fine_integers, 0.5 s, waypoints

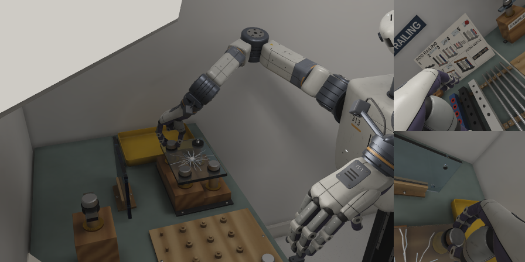R 552 -368 924, -1 0 -100, 82 -57 0, 27, tips 15 26 124, 23 68 125, 6 67 125, -9 41 57, -21 41 52. L 459 305 1137, 0 0 -100, -100 0 0, 96, tips 15 12 123, 21 -106 124, 4 -106 125, -13 -107 122, -28 -104 102. Base. Camera 798 692 1596, -26 -83 -50, -96 30 0
55167,-36834,92389,-27831,-14564,118,2682,1524,2567,12405,2341,6779,12497,619,6720,12456,-938,4101,5678,-2137,4108,5159,45908,30511,113724,22206,-22211,15,9600,1510,1198,12309,2108,-10566,12423,399,-10620,12530,-1252,-10688,12155,-2813,-10438,10221,0,0,0

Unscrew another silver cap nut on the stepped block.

55266,-36770,92483,-18087,-25718,59,1209,1679,4168,12004,2263,6034,12292,619,6154,12264,-1017,4279,5555,-2103,4110,5149,45956,30564,113691,22207,-22210,7,9600,1510,1197,12309,2108,-10566,12423,399,-10620,12530,-1252,-10689,12155,-2813,-10439,10221,-3,17,2
